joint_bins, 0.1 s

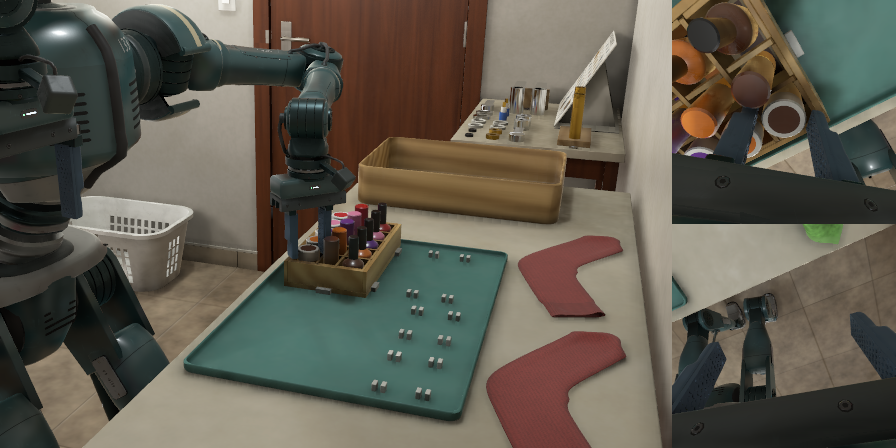R joints 118 76 -89 128 -67 107 -125, 310 -301 270, 0 0 -100, 0 -100 0, 110. L joints 74 67 -88 135 -104 85 32, 316 238 64, 1 0 -100, -58 -82 0, 43. Torso joints 383. Base. Camera 886 -786 520, -43 84 -33, 89 46 2

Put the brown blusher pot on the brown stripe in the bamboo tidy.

128 128 128 128 128 128 128 255 132 129 131 129 134 132 128 100 128 128 128 128
